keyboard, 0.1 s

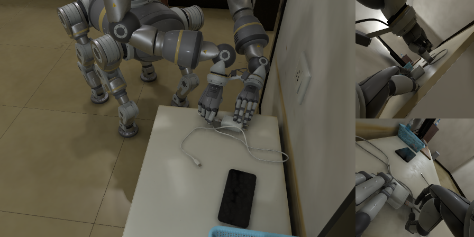R 110 694 711, -1 100 0, -40 0 -92, 11, tips 14 23 91, 14 56 92, 5 36 62, -8 34 56, -18 33 50. L 197 711 735, -21 84 -50, 31 55 78, 35, tips 21 -59 83, 16 -105 96, 2 -108 98, -15 -93 101, -24 -87 86. Camera 704, 0 70 72, 100 0 0

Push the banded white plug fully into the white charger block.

R> a1 s2 x5 thumb 0 3 0 index 0 -3 0 L> x15
